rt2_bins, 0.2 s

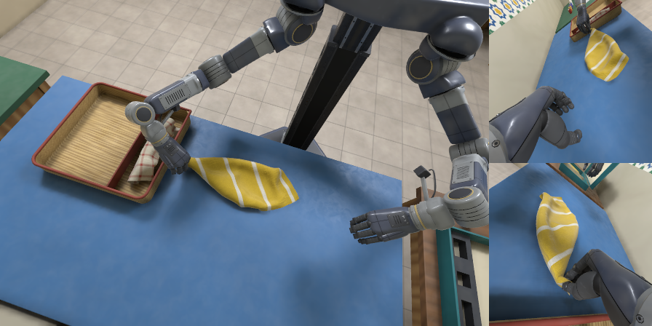R 517 -429 46, 0 0 -100, 34 94 0, 0, tips 16 37 125, 21 51 126, 5 46 125, -13 47 122, -27 49 109. L 549 170 161, 1 -1 -100, -43 90 -1, 44, tips 15 -17 124, 21 -76 126, 4 -76 125, -12 -77 122, -27 -79 109. Base. Camera 815 -169 817, -45 -7 -89, -32 94 9

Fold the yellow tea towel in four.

0 128 128 128 128 128 128 255 128 128 128 128 128 128 128 128 128 128 128 128 128 128 128 126 120 124 128 128 132 135 128 128 128 128 128 128 128 127 128 128 127 128 128 127 128 128 128 128
